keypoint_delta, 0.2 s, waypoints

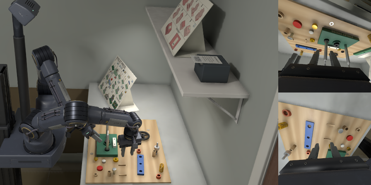R 23 1079 1377, -6 98 16, -94 0 -35, 38. L -135 1067 1478, 63 74 22, -33 0 95, 35. Base. Camera 1190, 4 47 88, 100 -8 0

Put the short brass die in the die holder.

R483491506 L490454521514499483498499463 B500500500
